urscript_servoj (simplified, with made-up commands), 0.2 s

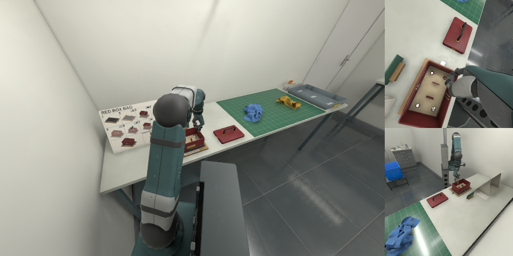R joints 97 28 88 64 73, 33 -530 174, 59 10 -80, -79 -14 -60, 0, tips 33 78 95, 29 110 121, 5 41 64. Torso joints 563. Base. Head -83 41. Camera -50 89 723, 9 -75 -66, -99 -12 0
servoj([1.6909, 0.4801, 1.5435, 1.1187, 1.2776])
rq_move(255)
set_thumb([0.033, 0.078, 0.095])
set_index([0.029, 0.110, 0.121])
set_middle([0.005, 0.041, 0.064])
set_torso([0.563])
set_base([0.000, 0.000, 0.0000])
set_head([-1.4476, 0.7193])

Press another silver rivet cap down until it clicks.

servoj([1.6966, 0.5038, 1.5017, 1.1358, 1.1073])
set_thumb([0.033, 0.077, 0.095])
set_base([0.000, 0.000, 0.0007])
